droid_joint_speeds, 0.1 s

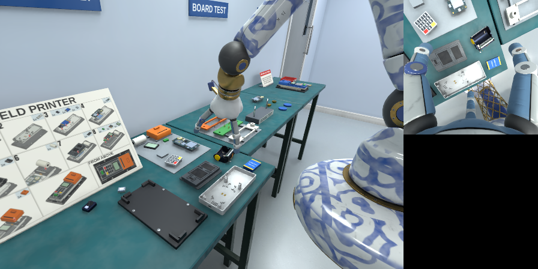R joints 45 26 45 126 117 -42 27, 459 -117 164, 16 -33 -93, -93 -36 -3, 142, tips 0 -82 147, 71 41 147, -71 41 147. Torso joints 579. Base. Camera 286 488 469, 33 -83 -45, -92 -38 2

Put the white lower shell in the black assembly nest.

[-0.63, 0.14, 0.00, -0.20, 0.49, -0.80, 0.33, 0.00, 0.000, 0.000, 0.000, 0.000, 0.000, 0.000, 0.000, 0.000, 0.000, -0.001, 0.000, 0.000, 0.00]
